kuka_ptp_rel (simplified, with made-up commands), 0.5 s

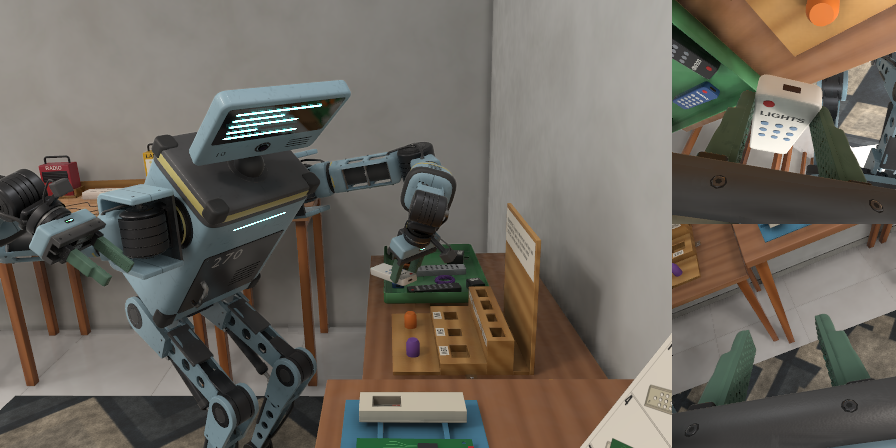R joints 130 131 -57 133 129 -63 -18, 336 -448 319, 73 32 -60, 40 -92 1, 50. L joints 142 28 -104 91 118 -105 -135, 493 176 132, -43 20 -88, -29 -95 -7, 46. Torso joints 191. Base. Camera 1184 -879 643, -62 73 -29, 77 63 -5

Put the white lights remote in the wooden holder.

R: PTP_REL {A1 -0.04, A2 -0.08, A3 0.25, A4 -0.06, A5 0.06, A6 -0.10, A7 0.13}
L: PTP_REL {A1 10.04, A2 -0.20, A3 -5.14, A4 6.27, A5 -20.45, A6 8.70, A7 23.30}
L: GRIP(34.0)
SET_torso({t1 -0.9})
